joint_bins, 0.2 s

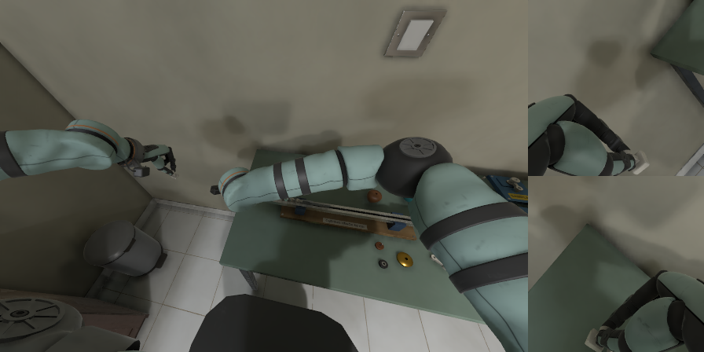R joints 100 11 -91 91 86 -110 157, 462 107 72, 6 1 -100, 97 -23 6, 0, tips 13 34 104, 14 44 105, 5 37 52. L joints 31 111 -32 130 81 -47 64, 437 361 158, 0 0 -100, -100 9 0, 0, tips 13 -34 105, 14 -45 105, 6 -37 54. Torso joints 203. Base. Head 11 41. Camera 165 19 538, 61 15 -78, 20 -98 -3

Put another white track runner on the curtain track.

128 128 128 128 128 128 128 0 128 128 128 128 128 128 128 128 128 128 127 128 128 128 127 128 0 128 128 128 128 128 128 128 128 128 128 128 128 128 128 128
